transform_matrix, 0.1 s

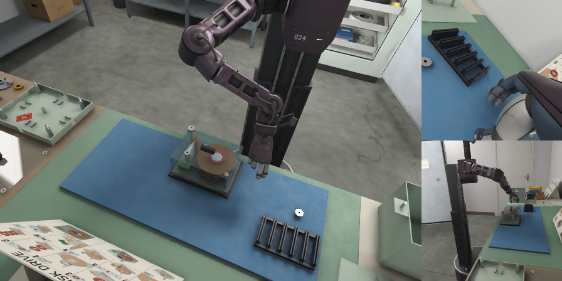R 480 -106 130, -1 0 -100, 100 -4 -1, 39, tips 12 14 104, 20 65 105, 5 66 105, -8 34 55, -18 33 50. Base. Camera 995 -226 799, -67 -6 -74, -14 99 5
matrix: 0.045 0.999 -0.009 0.480 0.999 -0.045 0.004 -0.106 0.004 -0.009 -1.000 0.130; gripper: 0.039; thumb: 0.012 0.014 0.104; index: 0.020 0.065 0.105; middle: 0.005 0.066 0.105; ring: -0.008 0.034 0.055; little: -0.018 0.033 0.050
base: 0.000 0.000 0.000

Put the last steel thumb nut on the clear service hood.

matrix: -0.121 0.993 0.002 0.509 0.993 0.121 0.002 -0.051 0.002 0.002 -1.000 0.121; middle: 0.006 0.065 0.105; little: -0.017 0.033 0.050
